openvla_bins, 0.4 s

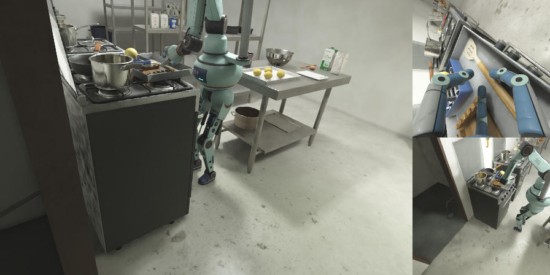R -225 -427 1409, -64 10 77, 28 95 11, 33, tips 0 -24 146, 21 13 147, -21 14 147. Base. Camera 1314, 10 -87 -49

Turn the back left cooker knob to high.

164 106 106 132 106 119 97 128 122 128 134 131 128 122 131 128 128 128 128
